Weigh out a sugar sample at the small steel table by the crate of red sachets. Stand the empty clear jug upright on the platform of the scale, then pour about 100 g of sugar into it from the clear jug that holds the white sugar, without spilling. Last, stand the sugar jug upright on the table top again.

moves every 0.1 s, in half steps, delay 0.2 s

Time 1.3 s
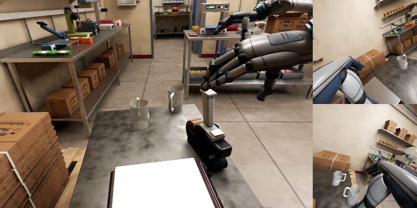C529 R576536455453587484419465547093t515490622i521603619m504605623r487605619l472601598e697513491 L539540332478592533595528485093t515510622i521397619m504395623r487394619l472398598e630549266

hold
Lt500502500i500498499m500499500
Lt500509498i500490495m500494497r500497499l500499500
Lt498518493i500480488m500485491r500494497l499494496
Lt500522487i500476482m500479485r500481488l499489492
Lt502518486i500484486m500481485r500476482l498484485
Lt500510489i500493492m500490490r500482485l498485485
Lt500504495i500497496m500494494r500491491
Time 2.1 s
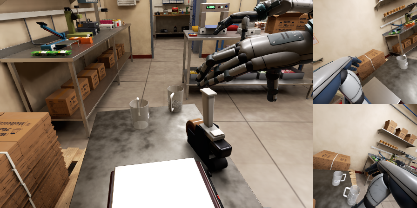C529 R576536455453587484419465547093t515490622i521603619m504605623r487605619l472601598e697513491 L539540332478592533595528485093t515533611i521372603m504374609r487377609l471387590e630549266

Lt499501498i500499498r500497496
Li500501501m500499500r500501501l500498498
L495502504502500499500t500492507i500513511m500512511r500513511l503510511
L489506510503500497500t500489509m500512510
L478510522508500493500t500489508i500513510m500513510r500513510l502510510
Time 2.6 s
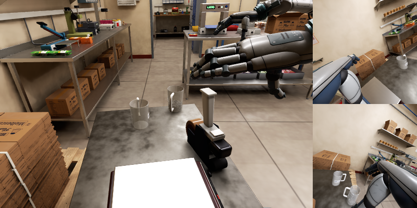C529 R576536455453587484419465547093t515490622i521603619m504605623r487605619l472601598e697513491 L539540333478592534595528486093t515536607i521373603m504371607r487371603l470380582e630549266

L466516532513500489500t500492504i500506504m500506504
L454524545518500485500t500495502i500504503m500504503
L441528556522498484500
L434532562526498483500t500498500
L430534568527498480500t501498500
